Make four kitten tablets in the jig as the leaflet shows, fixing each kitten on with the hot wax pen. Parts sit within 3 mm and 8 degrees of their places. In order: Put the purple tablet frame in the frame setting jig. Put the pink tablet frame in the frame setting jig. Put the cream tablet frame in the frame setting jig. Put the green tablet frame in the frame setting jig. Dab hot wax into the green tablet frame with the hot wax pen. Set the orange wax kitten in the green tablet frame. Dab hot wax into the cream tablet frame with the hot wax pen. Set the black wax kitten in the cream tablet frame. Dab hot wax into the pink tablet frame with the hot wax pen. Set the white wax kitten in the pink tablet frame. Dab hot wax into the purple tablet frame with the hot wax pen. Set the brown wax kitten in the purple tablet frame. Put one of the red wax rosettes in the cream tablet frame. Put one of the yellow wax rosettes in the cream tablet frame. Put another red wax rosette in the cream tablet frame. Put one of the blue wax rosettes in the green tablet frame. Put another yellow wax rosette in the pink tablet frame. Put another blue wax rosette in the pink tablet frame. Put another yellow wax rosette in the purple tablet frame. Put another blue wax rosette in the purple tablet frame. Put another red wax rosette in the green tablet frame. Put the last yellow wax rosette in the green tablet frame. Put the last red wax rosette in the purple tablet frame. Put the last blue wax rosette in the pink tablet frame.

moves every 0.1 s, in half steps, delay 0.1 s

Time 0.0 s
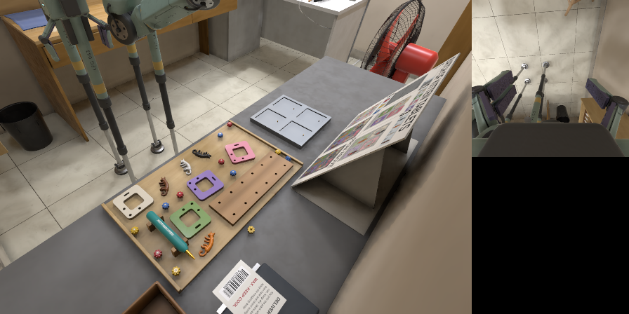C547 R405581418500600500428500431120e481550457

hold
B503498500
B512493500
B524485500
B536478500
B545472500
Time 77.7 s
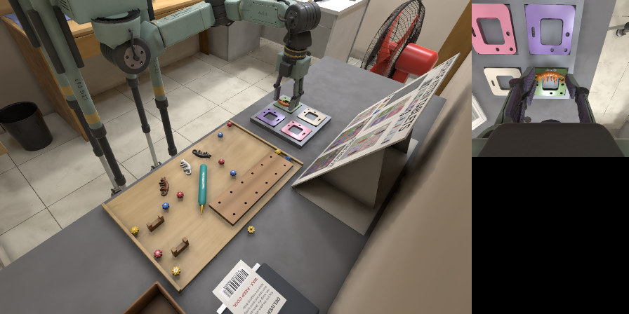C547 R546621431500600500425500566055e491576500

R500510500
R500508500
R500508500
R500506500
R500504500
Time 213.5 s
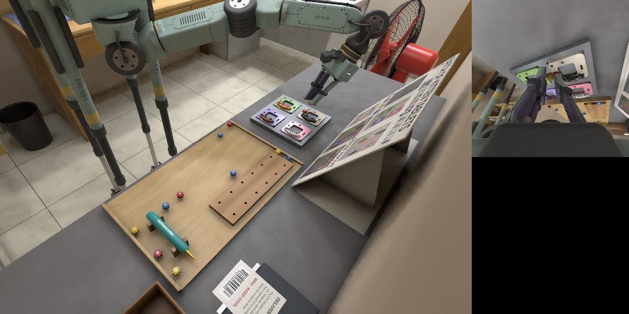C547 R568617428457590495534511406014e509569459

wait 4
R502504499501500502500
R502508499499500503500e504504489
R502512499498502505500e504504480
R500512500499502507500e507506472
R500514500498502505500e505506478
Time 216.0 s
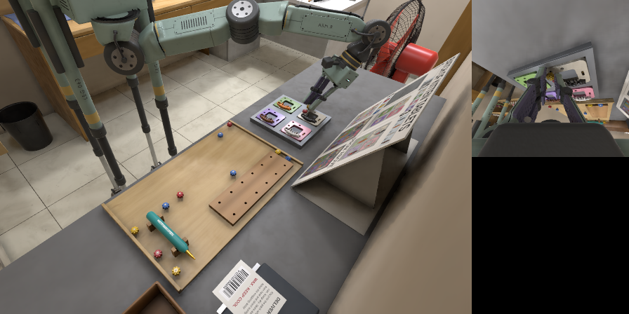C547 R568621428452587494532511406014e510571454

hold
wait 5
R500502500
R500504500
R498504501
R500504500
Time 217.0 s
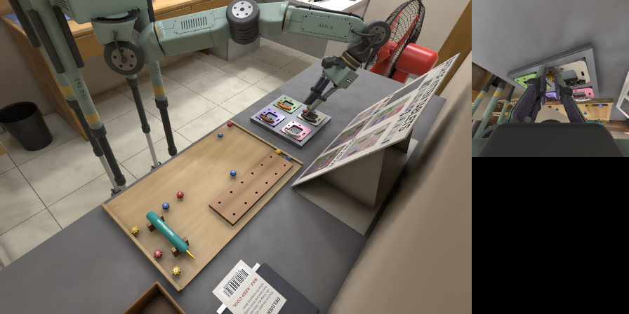C547 R568622427452587494532511406014e510571454

R500504500
R500504500
hold
R500502500
hold
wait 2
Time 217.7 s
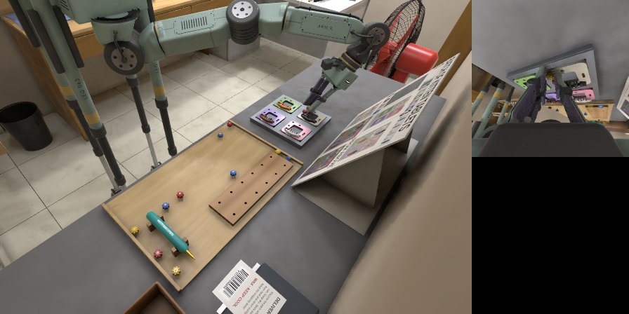C547 R568623428452587494532511406014e510571454

R500500500500500500510
R500500500500500500506
hold
hold
R500498500
R500496500
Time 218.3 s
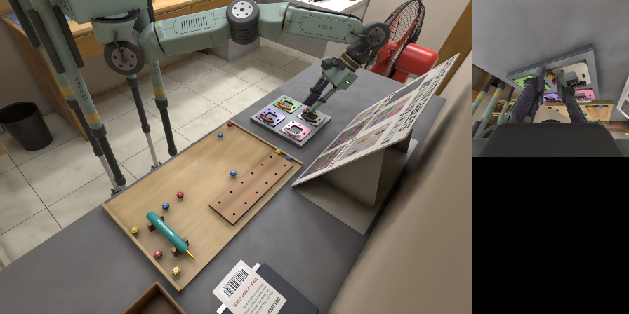C547 R568623428452587494532511406020e510571454

R500490500
R500484500
R496480495499502498500e496480500
R488480488499504498500e490472511
R475480476496508495503e483458530
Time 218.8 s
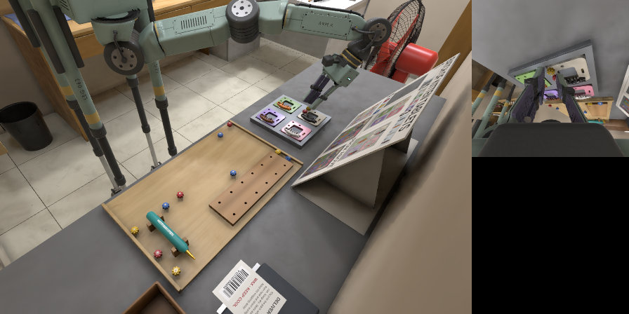C547 R568619427452587494531511406020e510569454

R456482459494512492500
R438486443493518490500
R425486431490522489500e474472561
R421486427490524487500e478488557
R421486427489524485500e484496545
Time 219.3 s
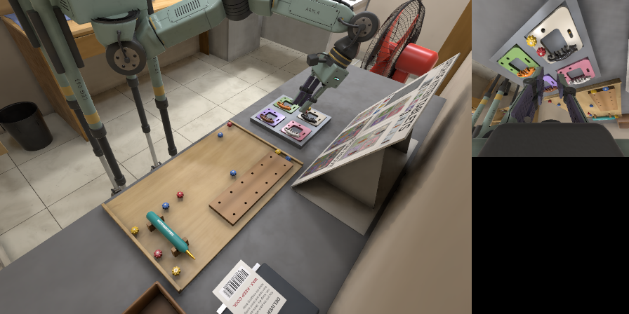C547 R555615415458591496519504402023e504558466

R421488427490524487500e490500529
R420490425490526489500e498510519
R423492426492526488500e503514507
R420494425492526488500e503504496
R420498425492526488500e507510488
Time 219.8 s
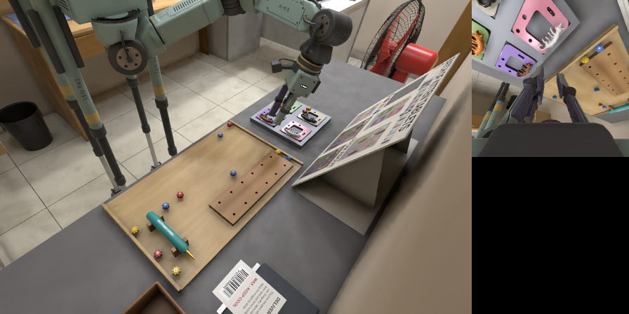C547 R533612396469595497495495400023e502558472

R421500427492526488500e514518478
R420502425492526488500
R420504425495526489500
R419506423497526488500e517506448
R421508427497526488500e520516440
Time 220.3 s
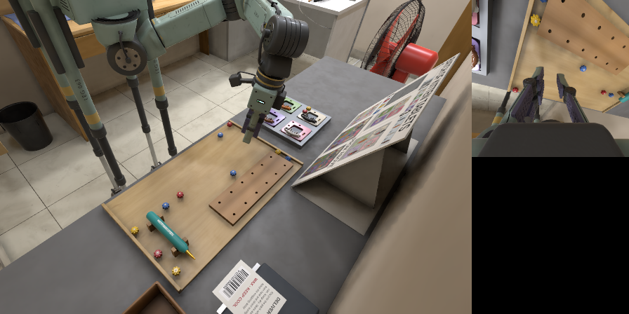C547 R512613376480598497471492405023e504560465

R422510429497526488500
R418512426497528488500
R421512427497526488500e502490420
R423514426498526487500e499492414
R424514430499526489500e503516408
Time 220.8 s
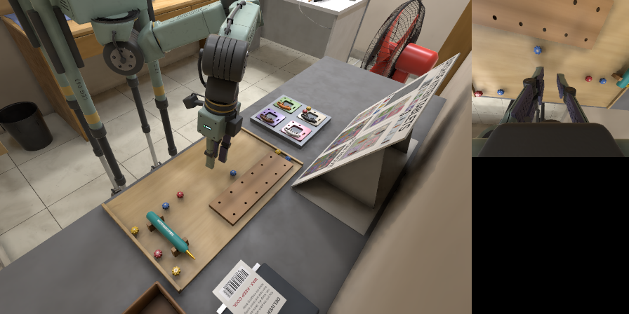C547 R491615356491600499448494415023e508561446

R430516436499524489500e500522411
R445514449498518492500
R461508465499514494500
R480502481
hold
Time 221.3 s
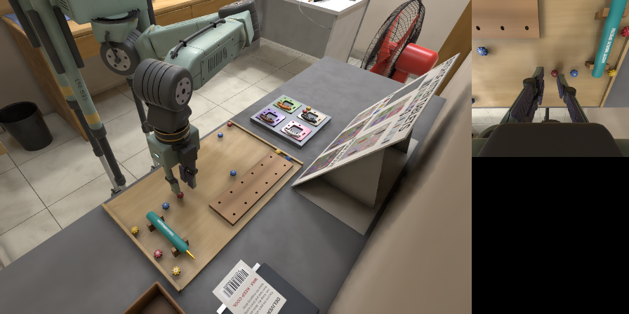C547 R474619341500600500432500427023e506563426

R500500500
hold
hold
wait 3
R500502500500502500500
R500504500
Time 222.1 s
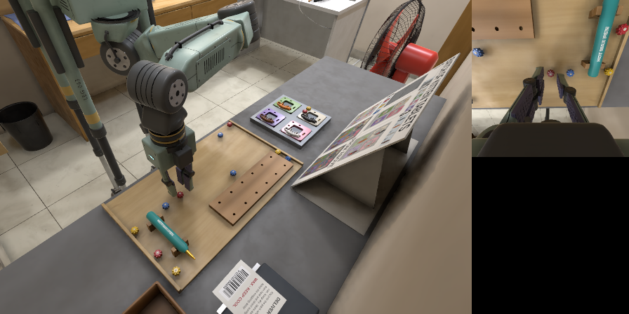C547 R474619340500600500431500427023e506563425

R500508500500502500500
R500510500500502500500
R498514501
R498516501500502500500
R500516500
